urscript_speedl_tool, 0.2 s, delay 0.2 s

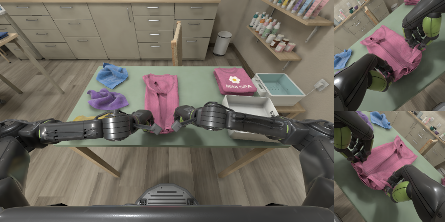R 52 481 298, -13 99 1, -37 -5 93, 0, tips 17 46 121, 20 61 126, 4 58 125, -12 53 122, -28 56 109. L -74 480 279, 13 99 2, -18 4 -98, 0, tips 18 -45 121, 23 -60 126, 4 -57 125, -13 -52 121, -28 -54 109. Base. Head 0 52. Camera 521, 0 79 62, 100 0 0

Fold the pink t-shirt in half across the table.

speedl(in_tool([-0.013, 0.057, -0.085, 0.00, 0.18, 0.18]), a=5) # right
rq_move(255) # right
set_thumb([0.000, 0.000, 0.000]) # right
set_index([0.000, 0.000, 0.000]) # right
set_middle([0.000, 0.000, 0.000]) # right
set_ring([0.000, 0.000, 0.000]) # right
set_little([0.000, 0.000, 0.000]) # right
speedl(in_tool([-0.006, -0.061, -0.086, -0.03, 0.17, -0.13]), a=5) # left
rq_move(253) # left
set_thumb([0.000, 0.000, 0.000]) # left
set_index([0.000, 0.000, 0.000]) # left
set_middle([0.000, 0.000, 0.000]) # left
set_ring([0.000, 0.000, 0.000]) # left
set_little([0.000, 0.000, 0.000]) # left
set_base([0.000, 0.000, 0.00])
set_head([0.00, 0.00])
